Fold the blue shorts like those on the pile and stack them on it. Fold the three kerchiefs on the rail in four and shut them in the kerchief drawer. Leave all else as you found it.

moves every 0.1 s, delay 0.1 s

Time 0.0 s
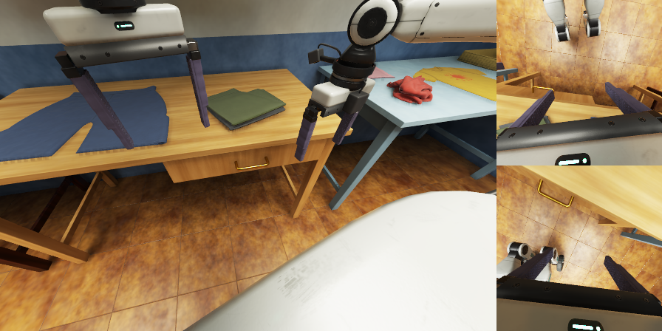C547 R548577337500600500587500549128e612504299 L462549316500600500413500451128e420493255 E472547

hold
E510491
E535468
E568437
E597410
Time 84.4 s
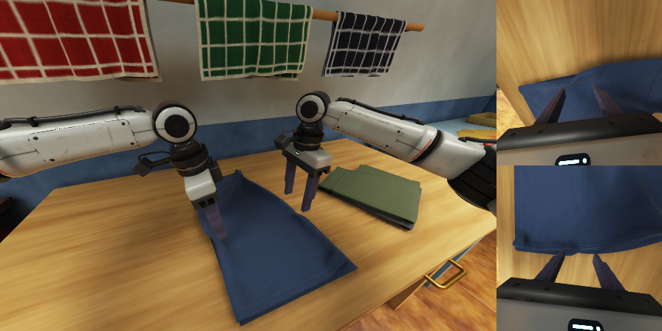C530 R534585346500600500459501591070e594535303 L480585324515599505462501592070e405524281 E492530

R485514507501504500500 L491515513497501512500
R491511504 L495514508498501508500
R496505502 L498509504
R498502501500500501500 L499503501500500501500
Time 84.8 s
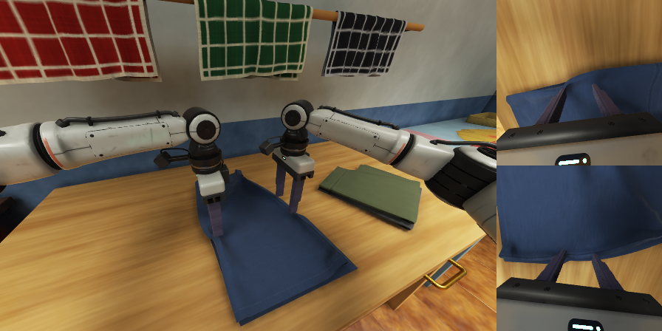C530 R528590349501600500463500593066e587537306 L477591329500600500464500593066e416524285 E492530

hold
hold
E498500
E483501
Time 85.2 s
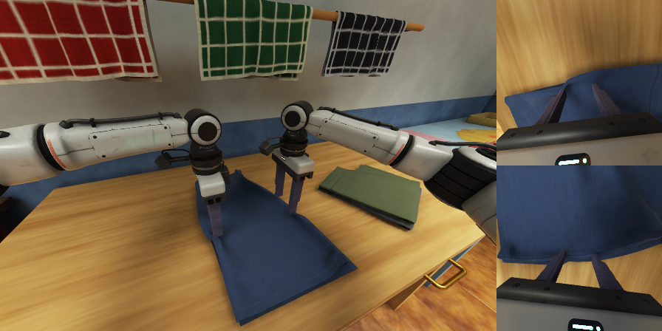C530 R527591349500600500463500593066e587537306 L477591329500600500464500593066e416524285 E492530

E455504
E421507
E391510
E371512
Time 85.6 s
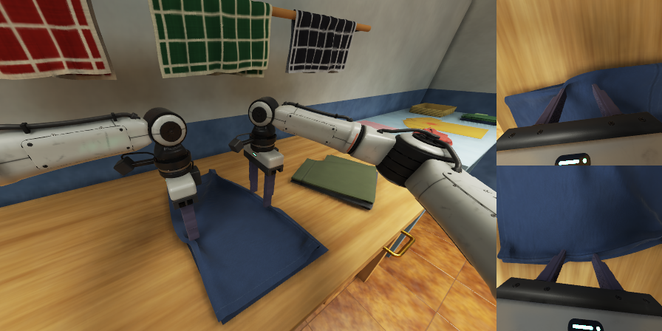C531 R501590352500600500444500583066e569537323 L456591322500600500444500583066e406523266 E480531

E366513
E376512
E400509
E435506
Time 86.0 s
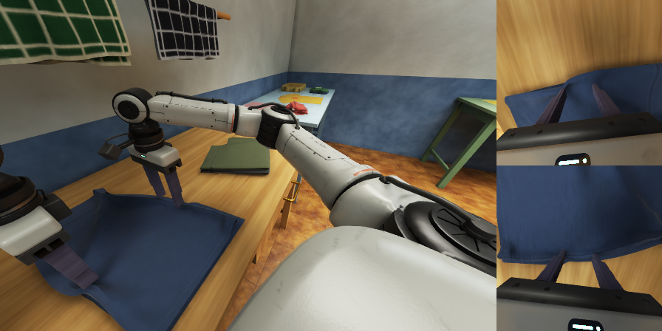C534 R436589334500600500409500541066e509536345 L413590284500600500409500541066e401522210 E448534

hold
hold
hold
hold
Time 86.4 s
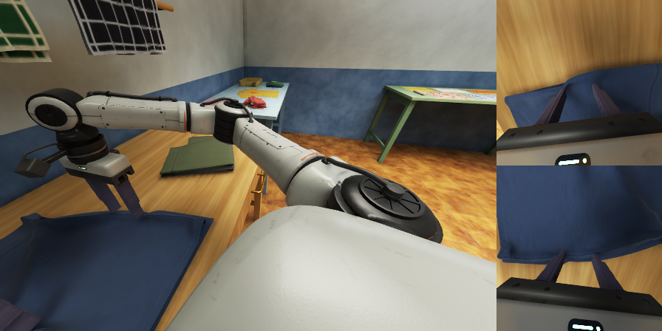C535 R419589322500600500403500525066e490535345 L406589269500600500403500525066e405522194 E438535

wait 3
E510499
E534498
E567497
E600495
